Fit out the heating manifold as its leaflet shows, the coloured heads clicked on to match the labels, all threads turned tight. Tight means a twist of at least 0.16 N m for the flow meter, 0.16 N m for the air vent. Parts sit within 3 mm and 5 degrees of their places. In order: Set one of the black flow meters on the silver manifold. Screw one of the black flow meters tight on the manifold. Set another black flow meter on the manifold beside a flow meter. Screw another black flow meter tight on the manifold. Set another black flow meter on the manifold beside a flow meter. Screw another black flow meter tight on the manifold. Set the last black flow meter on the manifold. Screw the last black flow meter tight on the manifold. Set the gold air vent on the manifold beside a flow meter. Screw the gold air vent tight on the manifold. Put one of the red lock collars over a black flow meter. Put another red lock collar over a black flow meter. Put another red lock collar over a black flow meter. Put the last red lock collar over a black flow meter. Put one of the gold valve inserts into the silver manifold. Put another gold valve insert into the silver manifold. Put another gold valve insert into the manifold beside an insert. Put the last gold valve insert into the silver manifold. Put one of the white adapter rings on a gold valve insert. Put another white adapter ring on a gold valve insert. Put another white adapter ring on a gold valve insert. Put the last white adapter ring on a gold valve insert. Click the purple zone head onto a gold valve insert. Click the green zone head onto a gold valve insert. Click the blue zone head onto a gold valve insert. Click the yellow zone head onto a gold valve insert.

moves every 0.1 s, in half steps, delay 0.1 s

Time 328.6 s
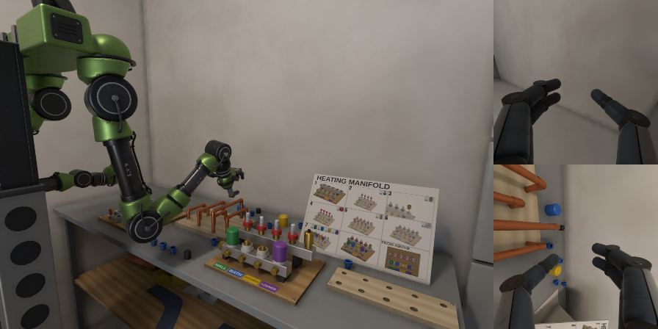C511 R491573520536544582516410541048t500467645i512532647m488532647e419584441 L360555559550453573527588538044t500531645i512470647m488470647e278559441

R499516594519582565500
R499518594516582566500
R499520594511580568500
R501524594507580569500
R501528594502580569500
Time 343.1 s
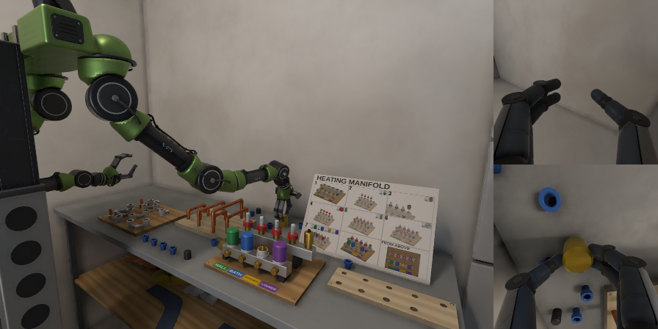C511 R543613532497600496438495421033t500476644i512526646m488526646e463555471 L360555559551453573527588538044t500531645i512470647m488470647e278559441

R471404417
R467402400
R462408390
R460414383
R458420378
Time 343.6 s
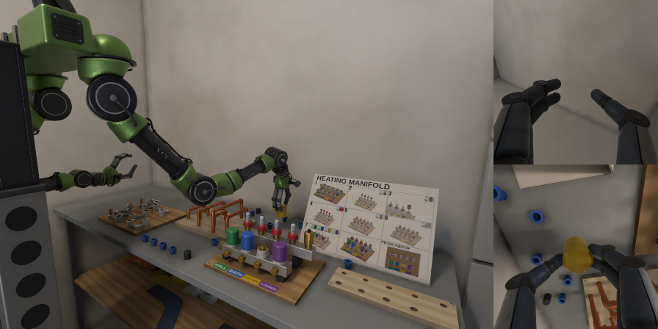C511 R540598520498600497438496422033t500476644i512526646m488526646e458563463 L360554559550453573527588538044t500531645i512470647m488470647e278559441

R457424375
R456428371
R454434370
R453440367
R454444366
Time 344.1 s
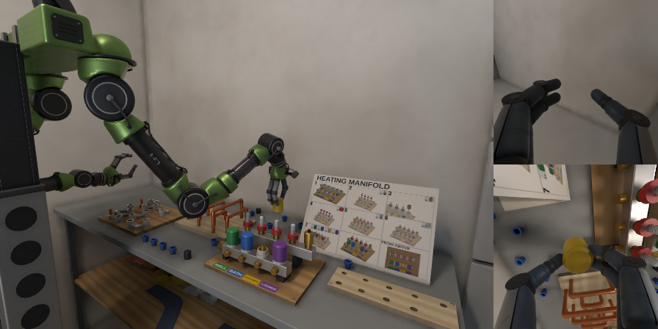C511 R531582494498600497438496422033t500476644i512526646m488526646e454570452 L360555559551453573527588538044t500531645i512470647m488470647e278559441

R453452363
R454458361
R452468360
R452478359
R452498359
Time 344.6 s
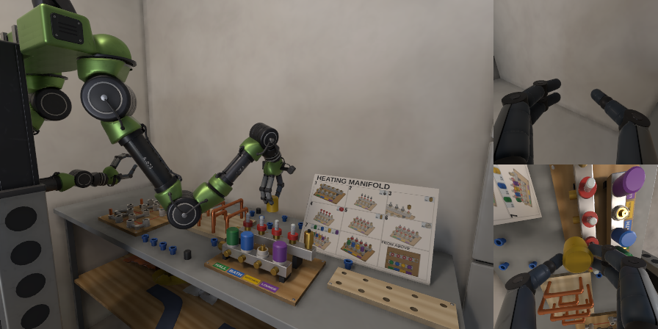C511 R523573468498600497438496422033t500476644i512526646m488526646e450574442 L360555559551453573527588538044t500531645i512470647m488470647e278559441

R455518364
R459548380
R465572404
R475582435
R484576462
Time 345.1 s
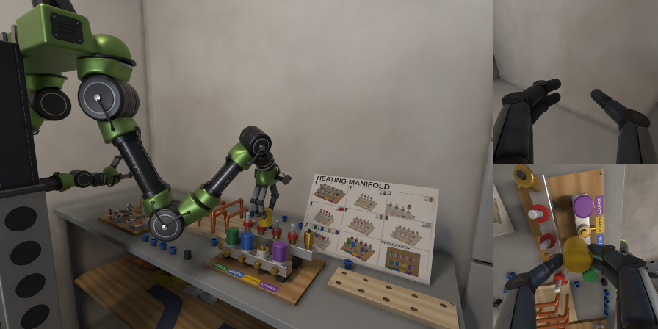C511 R515578443498600497438496421033t500476644i512526646m488526646e441579432 L360554559551453573527588538044t500531645i512470647m488470647e278559441

R492552482
hold
R498510499
hold
R497500501t500530487i500473490m500472489
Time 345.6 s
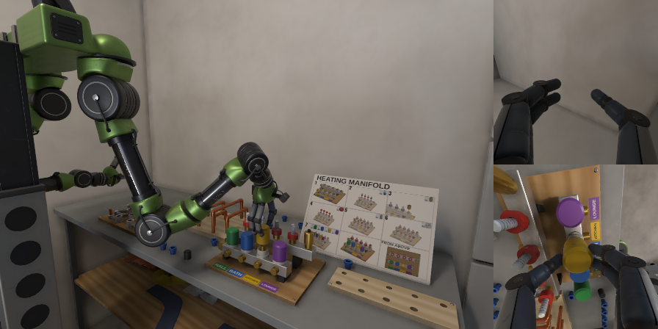C511 R513588439497600496438495422033t500476644i512526646m488526646e434581430 L360554559551453573527588538044t500531645i512470647m488470647e278559441

hold
R498500499
R499508502496500505500
R499520502493498508500
R499534502
R499544502494500504500
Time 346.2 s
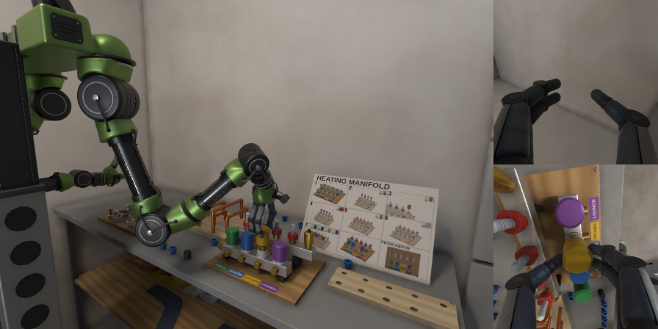C511 R513589439495600495438493421033t500476644i512526646m488526646e434581431 L360554559550453573527588538044t500531645i512470647m488470647e278559441

R498544499497500501500
R498540499
R496532499
R498528499
R498524499
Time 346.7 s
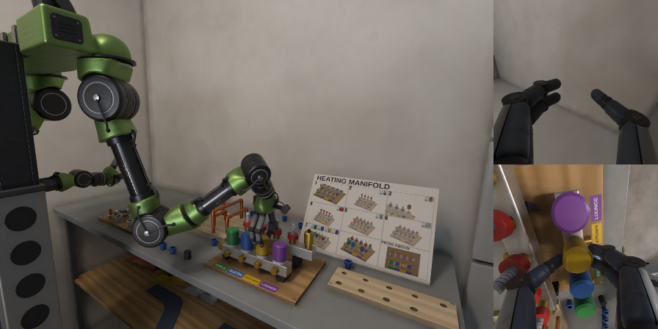C511 R513597439494600493439490421033t500476644i512526646m488526646e431582431 L360554559551453573527588538044t500531645i512470647m488470647e278559441

R497528501
Rt500531486i500474491m500474491
hold
R498516499
R498506499
R498498499
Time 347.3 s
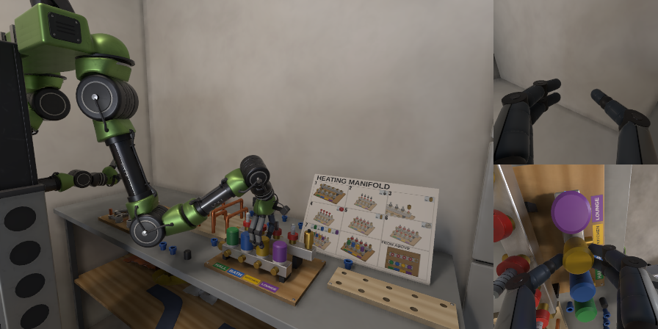C511 R513598439495600492439491421032t500477644i512526646m488526646e430582431 L359555559550453573527588538044t500531645i512470647m488470647e278559441

R498490499
R496488499
hold
hold
hold
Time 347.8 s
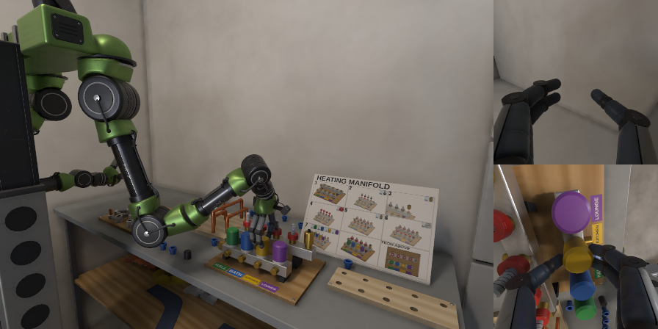C511 R513598439493599492439490421033t500476644i512526646m488526646e431582431 L360555559551453573527588538044t500531645i512470647m488470647e278559441

R498496499t500524491i500480494m500479494
R498498499t500508497i500493498m500493498
R498500499t500499500i500501500m500501500
Rt500498500i500502500m500502500
Rt500498500i500503500m500503500
R497496501t500497500i500504500m500504500
R497478501
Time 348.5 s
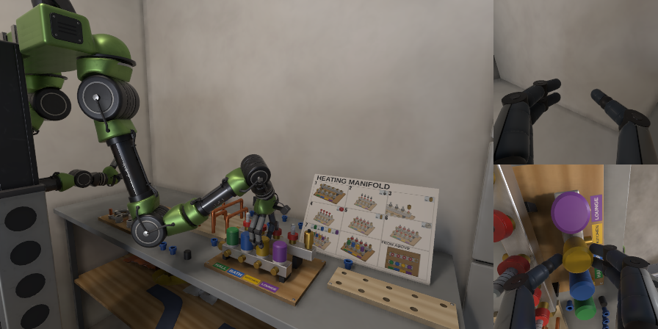C511 R513597439494600493439490421039t500473644i512529647m488529647e431582431 L360554559550453573527588538044t500531645i512470647m488470647e278559441

R497454501t500498500m500502500
R498422499t500497501
R498398499t500494501i500503500m500503500
R498398499t500486501i500512500m500512500
R498412499t500483501i500516500m500516500
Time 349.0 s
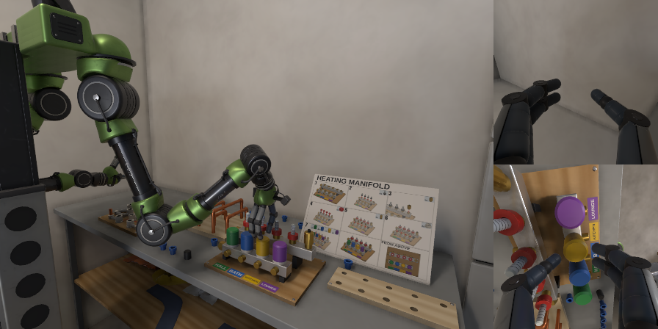C511 R513588439494600493439490421046t500469645i512532647m488532647e436581431 L360554559550453573527588538044t500531645i512470647m488470647e278559441

R498442499t500486500
hold
hold
R497494501
hold
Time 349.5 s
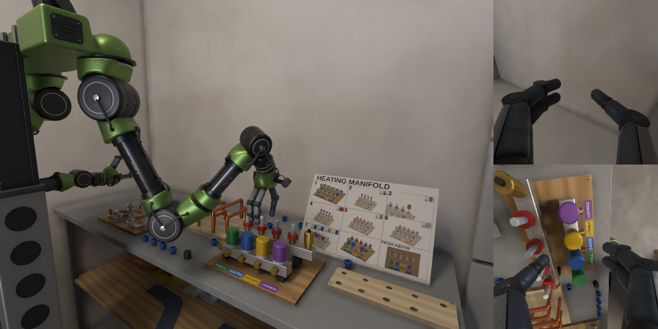C511 R513577439494600492439490421079t500451645i512547647m488547647e443578431 L360554559551453573527588538044t500531645i512470647m488470647e278559441

hold
hold
R498490499e500490500 L498490499e500490500
R498474499e500476500 L498476499e500476500
R498454499e502458501 L498456499e500458500
R498438499e506446500 L497440501e500448500
